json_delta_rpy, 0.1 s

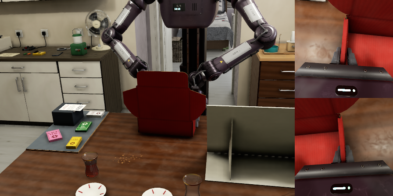R 475 -136 33, 53 3 -85, 4 -100 -1, 10. L 462 101 34, 52 3 -85, 6 -100 1, 18. Base. Camera 1732 338 658, -88 -31 -35, -32 95 -5

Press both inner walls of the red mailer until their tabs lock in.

{"right": {"grip": 0.20}, "left": {"grip": 0.22}, "base": {"forward": -0.4, "left": 0.1, "turn_left": 0.0}}
